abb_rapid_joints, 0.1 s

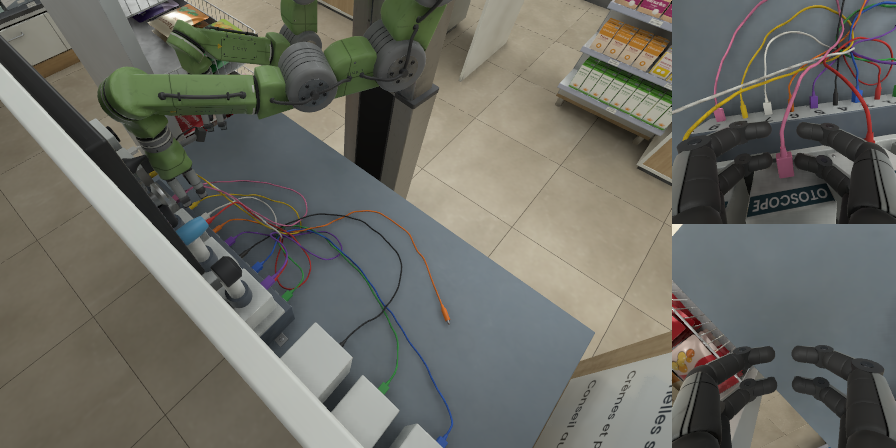R joints 9 -10 0 125 113 156 44, 350 -243 71, 0 0 -100, 50 86 0, 15, tips 19 -16 130, 18 16 130, -18 16 131, -18 -16 131. L joints -24 14 59 29 125 134 61, 554 9 167, -1 10 -99, 5 99 10, 24, tips 19 20 131, 18 -20 131, -18 -20 131, -18 19 131. Torso joints 834. Base. Camera 633 580 821, -35 -38 -85, -74 67 1
T_ROB_R: MoveAbsJ [9.3,-9.6,0.3,125.1,113.0,155.9,44.1], vmax, fine, tool0;
T_ROB_R: g_MoveTo 15.4;
T_ROB_R: Set_thumb [18.6,-15.9,130.4];
T_ROB_R: Set_index [18.4,15.5,130.3];
T_ROB_R: Set_middle [-18.4,15.8,130.8];
T_ROB_R: Set_ring [-18.4,-15.5,130.8];
T_ROB_L: MoveAbsJ [-24.2,14.4,59.3,29.3,125.3,133.6,60.5], vmax, fine, tool0;
T_ROB_L: g_MoveTo 23.9;
T_ROB_L: Set_thumb [18.6,19.5,130.7];
T_ROB_L: Set_index [18.4,-20.3,130.9];
T_ROB_L: Set_middle [-18.4,-19.7,130.5];
T_ROB_L: Set_ring [-18.4,19.4,130.6];
Set_torso [834.1];
Set_base [0.0,0.0,0.0];

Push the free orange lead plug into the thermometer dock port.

T_ROB_R: g_MoveTo 15.3;
T_ROB_R: Set_thumb [18.6,-15.8,130.4];
T_ROB_R: Set_index [18.4,15.4,130.4];
T_ROB_R: Set_middle [-18.4,16.0,131.0];
T_ROB_R: Set_ring [-18.4,-16.1,130.7];
T_ROB_L: g_MoveTo 21.3;
T_ROB_L: Set_thumb [18.6,18.8,130.8];
T_ROB_L: Set_index [18.4,-18.2,130.8];
T_ROB_L: Set_middle [-18.4,-19.1,130.2];
T_ROB_L: Set_ring [-18.4,18.3,130.6];
